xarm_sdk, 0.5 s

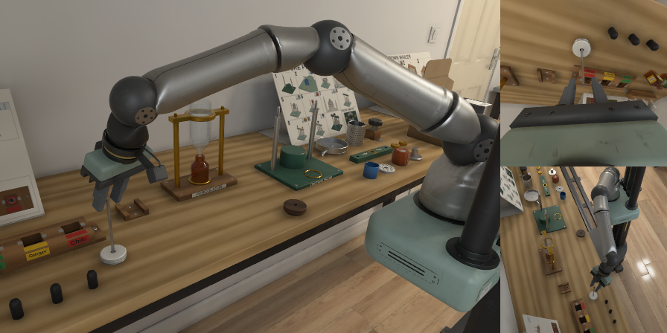R 395 654 984, 38 14 -91, -33 94 0, 30. Camera -243 859 1353, 69 -59 -42, -63 -77 6
arm.set_servo_cartesian([395.2, 654.4, 984.4, 179.7, 24.0, -160.6])
arm.set_gripper_position(231)

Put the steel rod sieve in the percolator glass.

arm.set_servo_cartesian([397.1, 655.4, 976.1, 179.7, 24.0, -160.6])
